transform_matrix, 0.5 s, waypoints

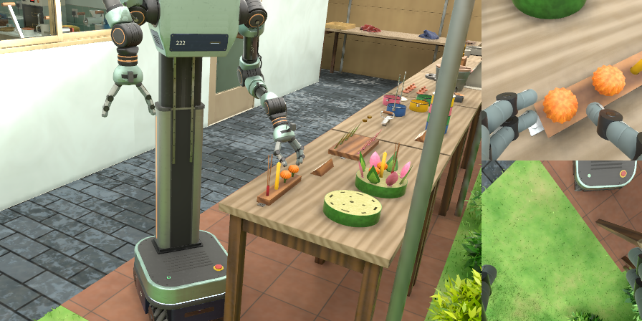R 401 -326 323, 0 0 -100, 0 100 0, 126, tips 0 -75 146, 12 74 147, -12 74 147. L 391 297 80, 64 6 -77, 9 -100 0, 48, tips 0 33 146, 12 -32 147, -12 -32 147. Base. Camera 1879 -623 763, -84 40 -37, 40 91 6
right matrix: -1.000 0.000 -0.001 0.401 0.000 1.000 0.003 -0.326 0.001 0.003 -1.000 0.323; gripper: 0.126; thumb: 0.000 -0.075 0.146; index: 0.012 0.074 0.147; middle: -0.012 0.074 0.147
left matrix: 0.764 0.090 0.639 0.391 0.068 -0.996 0.059 0.297 0.642 -0.002 -0.767 0.080; gripper: 0.048; thumb: 0.000 0.033 0.146; index: 0.012 -0.032 0.147; middle: -0.012 -0.032 0.147
base: 0.000 0.000 0.000

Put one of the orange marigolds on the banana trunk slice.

right matrix: -1.000 0.000 0.000 0.400 0.000 1.000 0.002 -0.327 0.000 0.002 -1.000 0.323
left matrix: 0.764 0.090 0.639 0.403 0.068 -0.996 0.059 0.299 0.642 -0.001 -0.767 0.058
